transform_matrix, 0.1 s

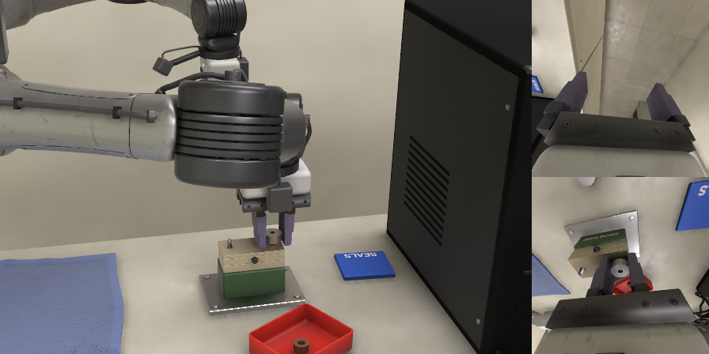R 467 -152 93, 0 0 -100, 100 -1 0, 25. L 450 175 161, 0 0 -100, 0 100 0, 94. Camera 223 -1149 650, 21 89 -42, 97 -22 1
right matrix: 0.011 1.000 0.000 0.467 1.000 -0.011 0.003 -0.152 0.003 0.000 -1.000 0.093; gripper: 0.025
left matrix: -1.000 -0.002 0.002 0.450 -0.002 1.000 -0.001 0.175 -0.002 -0.001 -1.000 0.161; gripper: 0.094

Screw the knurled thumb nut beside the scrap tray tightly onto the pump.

right matrix: 0.012 1.000 -0.005 0.466 1.000 -0.012 0.003 -0.153 0.003 -0.005 -1.000 0.093; gripper: 0.035
